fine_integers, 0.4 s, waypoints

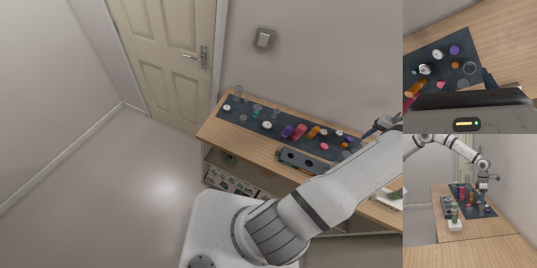R 526 -488 965, 0 0 -100, -52 -85 0, 54. Base. Camera -7 166 1569, 55 12 -83, 22 -98 0
52638,-48771,96486,-30248,8484,-2,5432,0,0,0

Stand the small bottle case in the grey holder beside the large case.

52654,-48692,92899,-30247,8488,-3,5432,-2,0,-3
